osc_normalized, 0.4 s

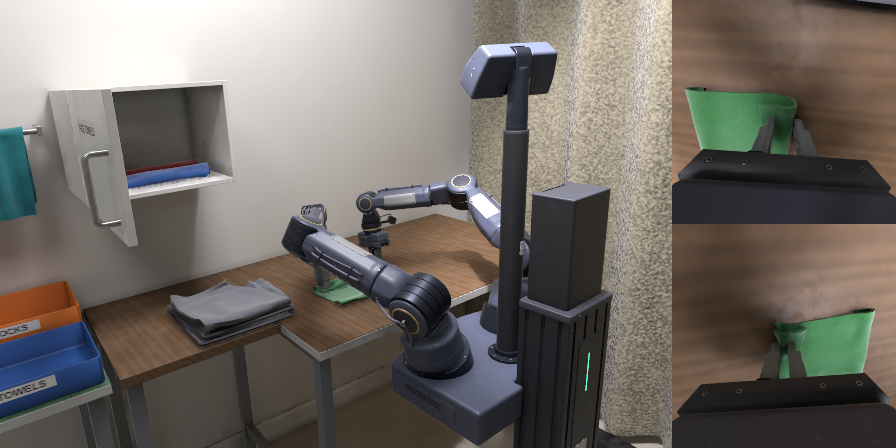R 575 -113 21, -17 0 -99, -99 1 17, 11. L 579 109 21, -13 0 -99, 99 -1 -13, 28. Base. Camera -684 951 665, 78 -56 -28, -59 -80 -6

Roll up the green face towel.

[0.000, 0.000, 0.000, 0.000, 0.000, 0.000, 0.84, -0.001, -0.001, -0.002, 0.001, 0.022, 0.004, 0.53, 0.000, 0.000, 0.000]
